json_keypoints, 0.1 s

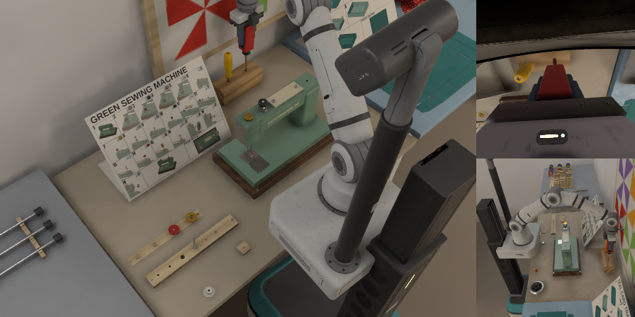R 706 -141 1000, -1 0 -100, 8 -100 0, 42. Base. Camera -357 694 2079, 49 -37 -79, -60 -80 0
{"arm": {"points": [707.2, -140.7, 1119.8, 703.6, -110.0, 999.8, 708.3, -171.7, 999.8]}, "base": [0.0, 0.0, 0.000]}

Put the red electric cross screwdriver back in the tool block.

{"arm": {"points": [707.6, -140.9, 1119.7, 704.4, -115.2, 999.7, 708.3, -166.9, 999.7]}, "base": [0.1, 0.0, 0.000]}
